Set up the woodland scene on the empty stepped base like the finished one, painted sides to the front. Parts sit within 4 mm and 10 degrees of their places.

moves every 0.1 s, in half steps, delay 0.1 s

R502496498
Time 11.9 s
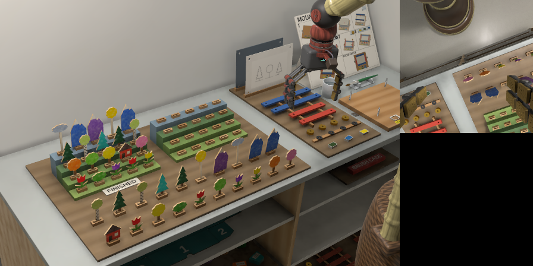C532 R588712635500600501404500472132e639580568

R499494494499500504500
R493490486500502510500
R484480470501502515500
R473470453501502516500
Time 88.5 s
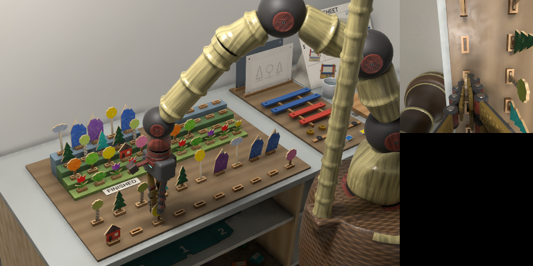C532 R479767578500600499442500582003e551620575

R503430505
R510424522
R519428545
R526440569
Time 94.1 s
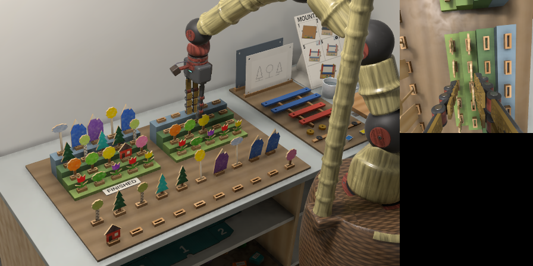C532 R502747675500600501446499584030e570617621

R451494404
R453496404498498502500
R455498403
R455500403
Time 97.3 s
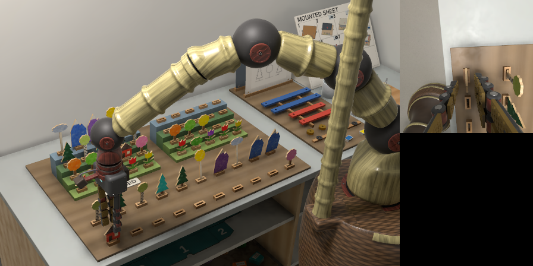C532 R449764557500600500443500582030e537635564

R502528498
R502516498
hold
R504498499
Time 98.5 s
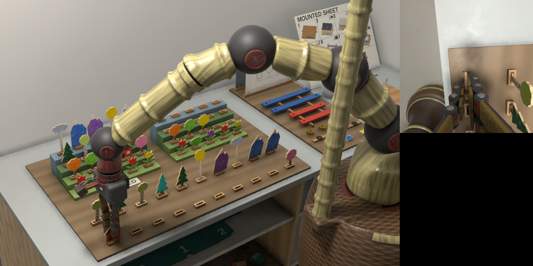C532 R449770558500600500443500582004e535638564

hold
hold
R502494498
R502484498
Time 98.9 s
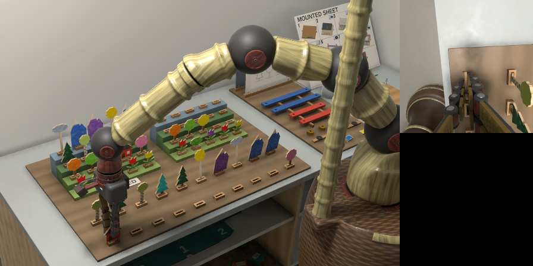C532 R449770558500600500443500582003e535638564

R502470498
R504448499
R507434504
R516434520
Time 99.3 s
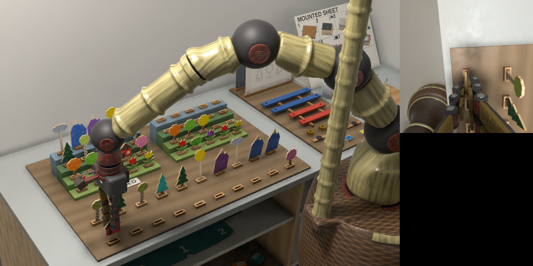C532 R450762558500600500443500582003e537635564

R531442537
R547450557
R558454572
R563460579
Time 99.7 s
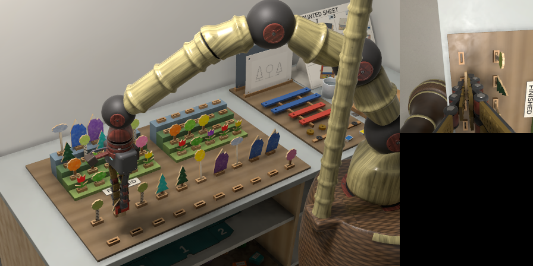C532 R457751567499600500443500582003e544625568

R563466581
R562470583
R562476583
R562478585
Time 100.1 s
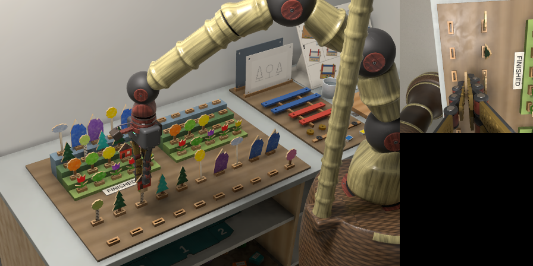C532 R470744585499600500443500582003e555615577

R561480587
R561482587
R559484586
R559486588
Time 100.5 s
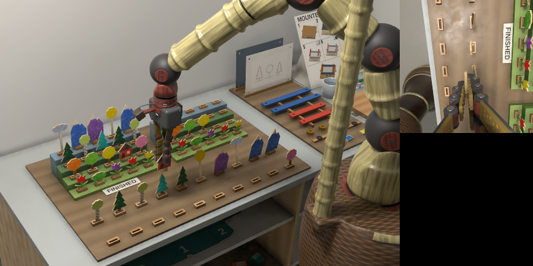C532 R483741604499600500443500582003e564608585

R557488590
R557490590
R554492591502498500500
R552494591
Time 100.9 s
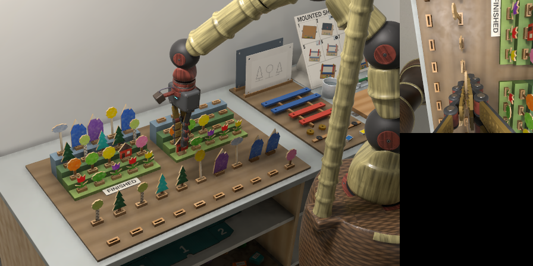C532 R495739624499600500443500582003e572605592

R552496591
R552498593
R549500594
R545504595
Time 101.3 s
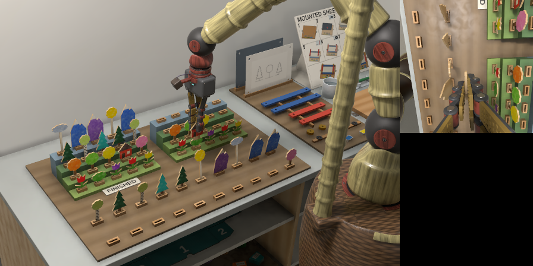C532 R507739645499600500442500582003e577605600

R543508597
R541512597
R538512598
R536518598
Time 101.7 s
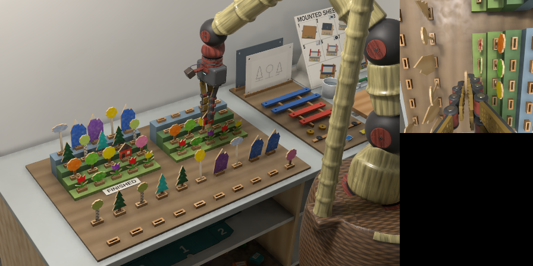C532 R516742666500600500442500582003e579607611

R531522596
R526530591
R521538584
R515542565
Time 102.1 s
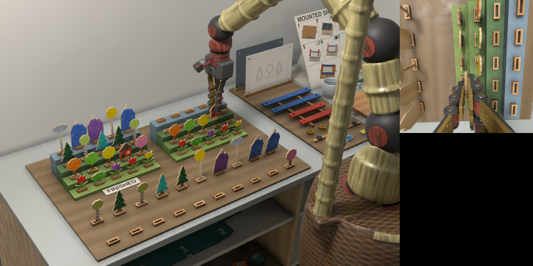C532 R522748687500600500442500582003e579614623

R509540543
R504532521
R503520507
R502508498
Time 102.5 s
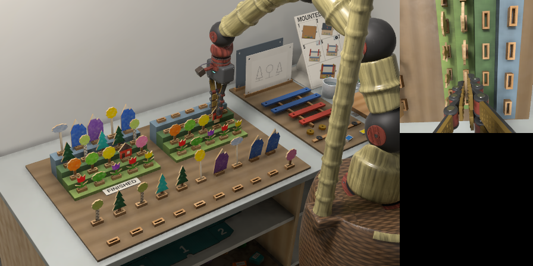C532 R523756695500600500442500582003e576621631

hold
hold
R502496500
R502498500
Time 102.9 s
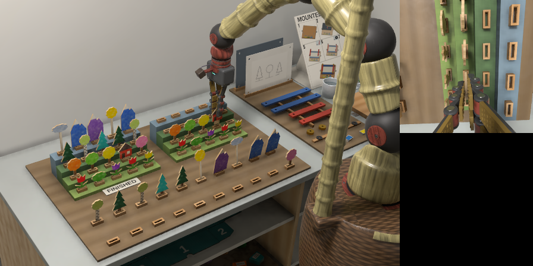C532 R523757695500600501442499582003e576622632

R502504498
R504512499
R504514499
R502512498
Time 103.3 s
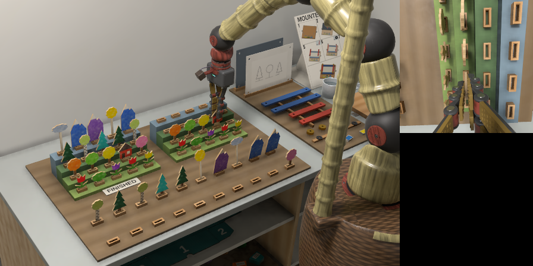C532 R524760695500600501442499582003e576623632

R502506498
R502502498500502500500
R502498498500508500500
R502498498500512500500
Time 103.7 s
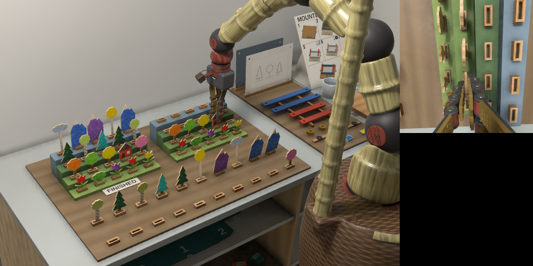C532 R523761695500600501443500582003e575624633

hold
hold
R502496500500502502514
hold
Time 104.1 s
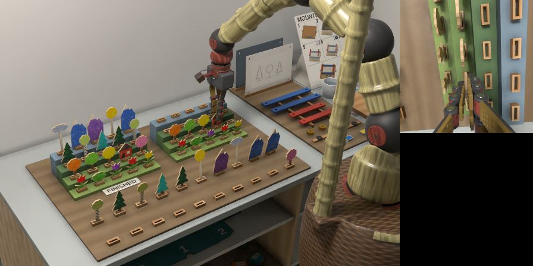C532 R524762695500600500447500585003e575624633

hold
R500496498502502500500
Re488502510
R503496497
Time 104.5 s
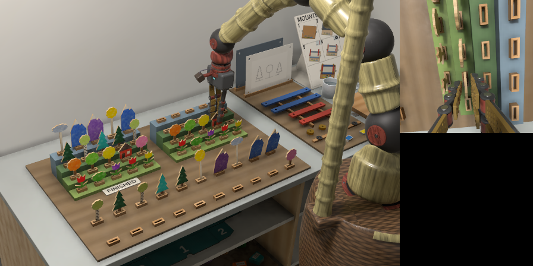C532 R523762695500600501447499585020e575624633

R504494499500500500510
R504484499
R502468500
R502442498
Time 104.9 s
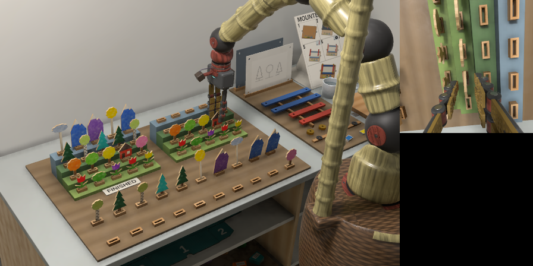C532 R523760695500600501447499585030e575623633

R504422499500498500500
R515418499
R530434494498498500500
R552454485
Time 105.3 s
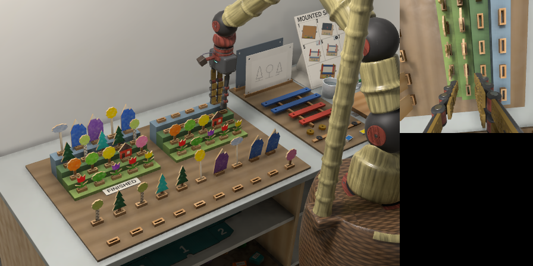C532 R525745695499600501447499585030e579616628

R572474470
R588490453500498500500
R592498444
R593504438
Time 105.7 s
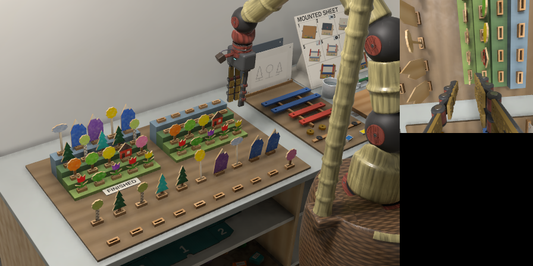C532 R541741688499600501445499584030e589607622

R591508436498498498500
R588512433
R584514430498498500500
R583518428
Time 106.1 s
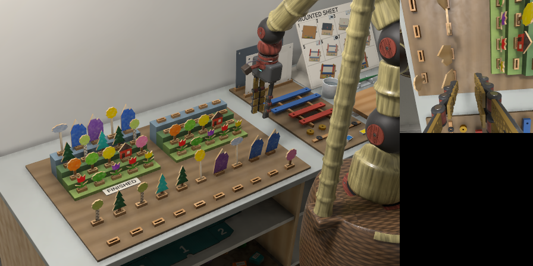C532 R560743674499600501445499583030e600600612

R581522427500498498500e531484472
R575530428e521490478
R565536434498498498500e515498487
R548544447498498500500e503508503
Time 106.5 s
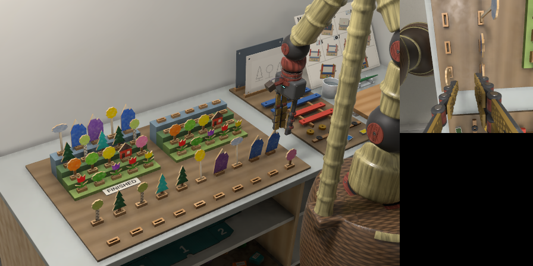C532 R577750658499600501444499583030e607596604

R532542464e495514515
R519534479e490514520
R508522491e488514518
R503508497500498500500e492508510
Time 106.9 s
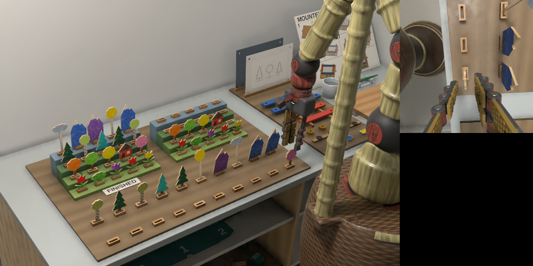C532 R582759652499600501443499582030e608598606

R503500497e495504505
R503496497500500500500e497502503
Re497504505
hold
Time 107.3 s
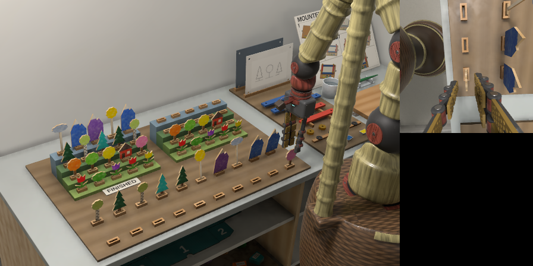C532 R582759651499600500442499582030e607599607

hold
R504508501
R504518499
R502528498
R502532500
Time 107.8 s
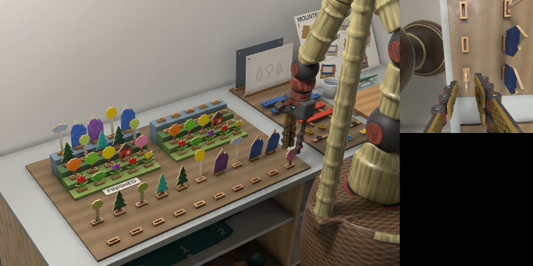C532 R582762651499600500442500582030e606600609

R502526500
R503516497
hold
R502498498
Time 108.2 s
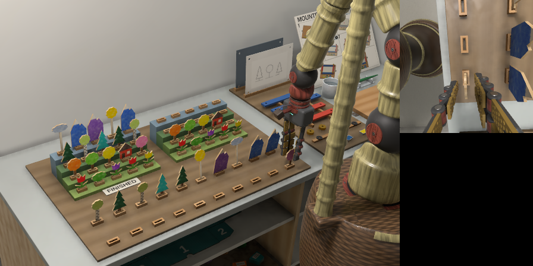C532 R582768652500600500442500582030e604604613

hold
R502498498500500500470
hold
hold
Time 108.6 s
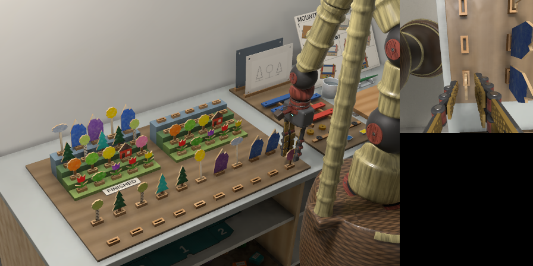C532 R582768651499600500442499582030e604604613

hold
hold
hold
hold
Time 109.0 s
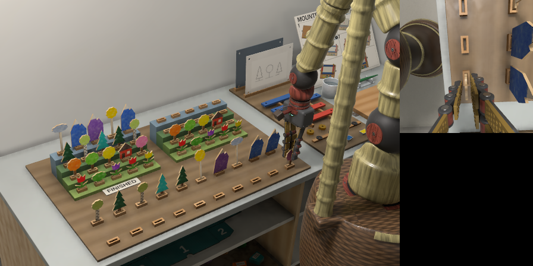C532 R582768651499600500442500582011e604604613

hold
hold
hold
R502494500
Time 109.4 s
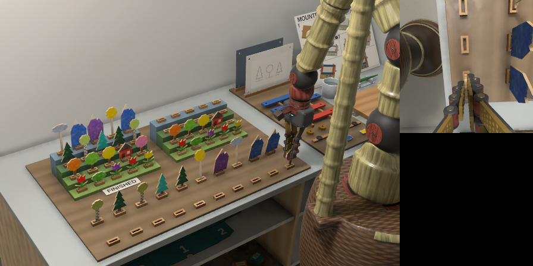C532 R582768651499600500442500582003e604604613

R502486500
R502472498
R502448498
R500426500
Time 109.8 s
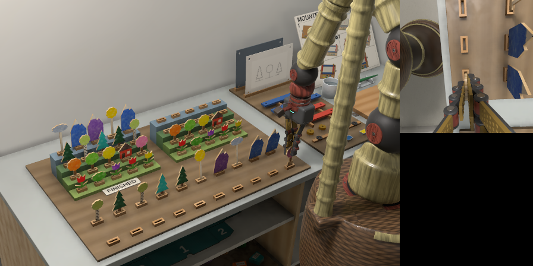C532 R582764652499600500442499582003e605602611

R491410512
R479406524
R465414542
R451430555
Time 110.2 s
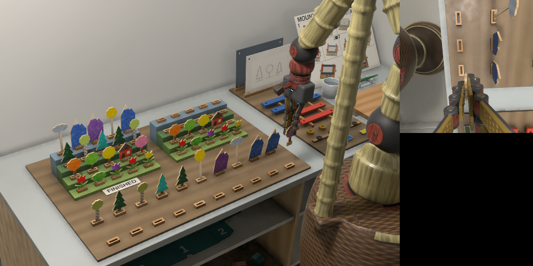C532 R579745655499600501442499582003e611594600

R441448565
R436464572
R435482574
R433496574
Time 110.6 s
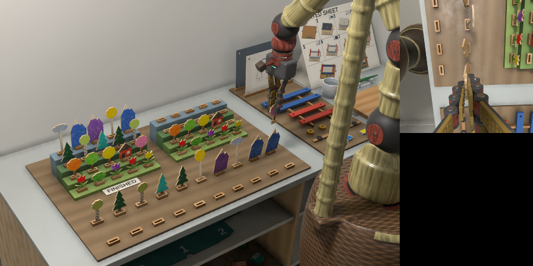C532 R566736670500600500442500582003e607594604

R434508572
R436518572
R438530571
R438538569
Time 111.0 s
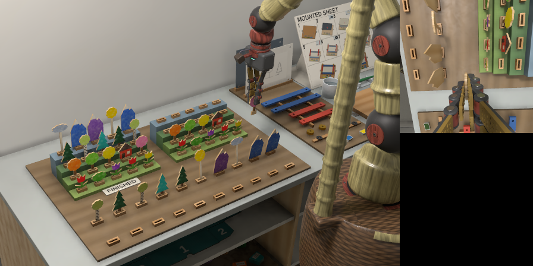C532 R551739686500600499442501582003e597602617

R444546562
R449548555
R460546545
R473538533
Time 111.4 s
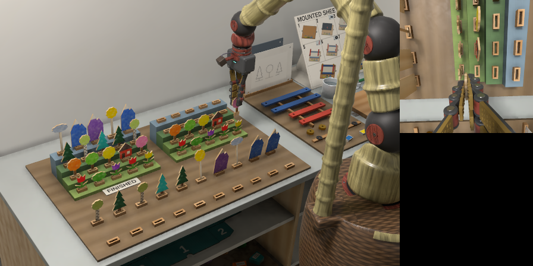C532 R539749700500600499442501582003e586613630

R486528517502500502500
R494516507
R500506502
hold
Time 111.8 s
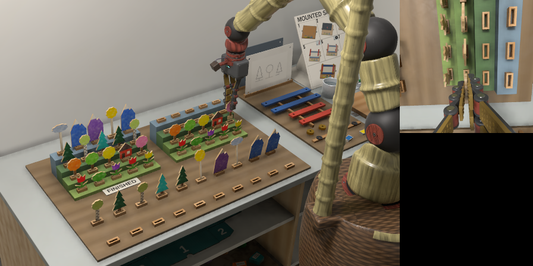C532 R535755704499600500442500582003e582620636

hold
R504504499
R504512499
R504516499
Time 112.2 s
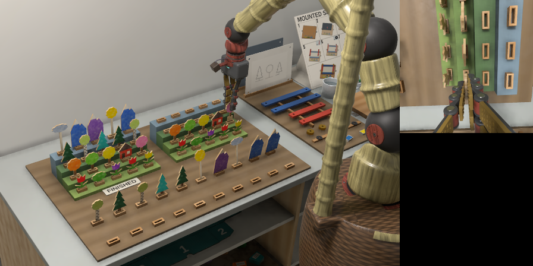C532 R535756704499600500442500582003e582620636

R502514498
R502508498
R502504498
R502500498500506500500
